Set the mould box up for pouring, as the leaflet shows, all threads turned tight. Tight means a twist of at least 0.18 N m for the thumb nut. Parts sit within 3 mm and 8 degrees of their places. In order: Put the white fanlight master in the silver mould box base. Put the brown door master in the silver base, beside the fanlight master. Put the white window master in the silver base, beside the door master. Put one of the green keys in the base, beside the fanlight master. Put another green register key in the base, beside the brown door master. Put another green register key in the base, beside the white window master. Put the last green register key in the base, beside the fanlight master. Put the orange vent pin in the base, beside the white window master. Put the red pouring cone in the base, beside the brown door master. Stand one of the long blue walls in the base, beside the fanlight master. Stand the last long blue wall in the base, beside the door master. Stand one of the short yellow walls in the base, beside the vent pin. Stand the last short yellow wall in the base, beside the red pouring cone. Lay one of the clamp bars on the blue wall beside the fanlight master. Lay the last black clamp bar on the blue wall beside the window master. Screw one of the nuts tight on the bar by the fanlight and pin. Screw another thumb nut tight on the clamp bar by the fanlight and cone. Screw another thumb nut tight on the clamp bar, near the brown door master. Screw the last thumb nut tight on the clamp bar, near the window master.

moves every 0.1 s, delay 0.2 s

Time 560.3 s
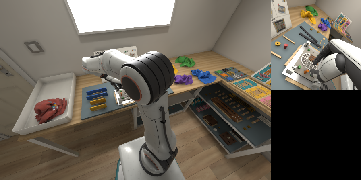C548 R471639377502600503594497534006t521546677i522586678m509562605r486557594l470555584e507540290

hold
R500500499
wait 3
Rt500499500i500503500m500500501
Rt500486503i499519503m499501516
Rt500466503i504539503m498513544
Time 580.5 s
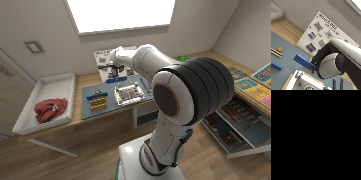C548 R471629398497600505467494594000t521555677i533577678m509576678r486560580l469559572e525535275

R527525503
R509525501
R501517499
R500505499501500499500
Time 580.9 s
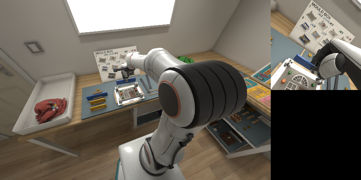C548 R481639399497600505468494594000t522555677i533577678m509576678r486560580l469559572e525535276

hold
hold
hold
hold
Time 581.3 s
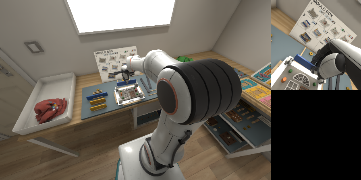C548 R481640399497600506467494594000t522555677i533577678m509576678r486560580l469559572e525535276

R500499500
Rt503525491m498486492
hold
R500500499
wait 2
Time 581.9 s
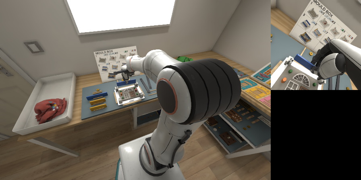C548 R480640399497600506467494594000t521555677i533577678m508576678r486560580l469559572e525535277

R501500500499498501500
R501500500497496502500
R500500501497495503500
R500500501497495503500
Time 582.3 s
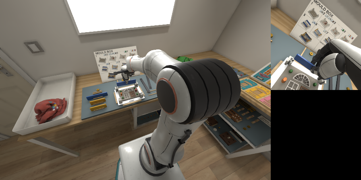C548 R481640399496600504465495594000t521555677i533577678m507576678r486560580l469559572e525535278

R500503500
R500506499
R502505500
R504502501
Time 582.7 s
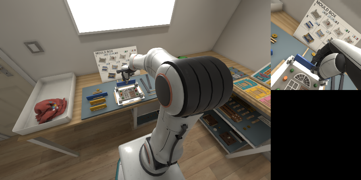C548 R480642399494600500461497592000t521555677i533577678m507576678r486560580l469559572e525535280

R503501500501500499500
R500502499501500498500t502525491m500487493
R499503499501500497500
R498504499501500497500
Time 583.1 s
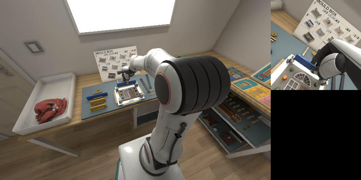C548 R481643400495600501461497592000t522555677i533577678m507576678r486560580l469559572e525535281

hold
R499501499
hold
hold
